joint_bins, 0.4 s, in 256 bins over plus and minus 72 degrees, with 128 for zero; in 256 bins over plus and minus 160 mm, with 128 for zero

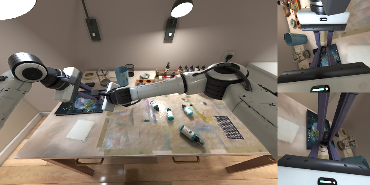R joints 91 4 -107 89 -143 34 31, 536 212 78, 51 66 -55, 83 -21 52, 32. L joints 48 48 -29 119 63 -96 129, 510 219 123, 46 -24 -85, -87 8 -49, 22. Torso joints 263. Base. Head -2 42. Camera 154 -3 459, 74 -3 -67, -3 -100 0

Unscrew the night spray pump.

128 128 128 128 128 128 128 50 127 127 130 128 127 127 150 34 128 128 128 128 128 128
